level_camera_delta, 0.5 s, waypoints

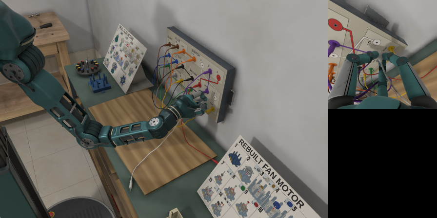R 172 653 835, 72 33 61, -24 94 -22, 5, tips 0 -19 151, 6 3 153, -6 3 153. Base. Camera 1766, 1 63 77, 100 -2 0

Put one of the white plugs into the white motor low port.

R519498510500501500502t500508496i485491490m517490489 B500500500
